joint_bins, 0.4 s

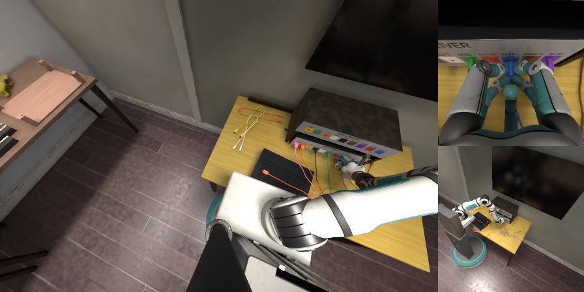R joints 53 53 109 108 38 -12, 522 -370 811, 72 2 -70, -55 -60 -58, 18, tips 0 -22 147, 21 -7 147, 7 6 143, 12 -17 93, -7 -4 143. Torso joints 714. Base. Camera -2 207 1638, 39 16 -91, 37 -93 0

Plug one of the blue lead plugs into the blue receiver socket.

123 128 124 129 126 133 27 128 128 128 128 128 128 128 128 128 128 128 128 128 128 128 128 128 128 128
